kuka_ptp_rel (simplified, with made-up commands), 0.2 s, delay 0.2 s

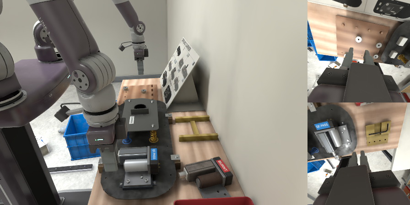R joints 25 21 23 109 0 26 -26, 371 -336 143, 1 0 -100, 1 -100 0, 13. L joints 27 30 26 94 1 30 -27, 413 364 109, 0 -1 -100, 0 -100 1, 34. Torso joints 763. Base. Camera 480 -697 497, -1 88 -48, 100 -2 -5

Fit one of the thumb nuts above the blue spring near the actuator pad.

R: PTP_REL {A1 0.02, A2 -0.15, A3 0.04, A4 0.14, A5 0.01, A6 -0.07, A7 -0.03}
L: PTP_REL {A1 0.06, A2 -0.11, A3 0.03, A4 0.11, A5 0.05, A6 -0.07, A7 -0.11}
SET_base({forward -3.0, left -0.5, turn_left 0.00})
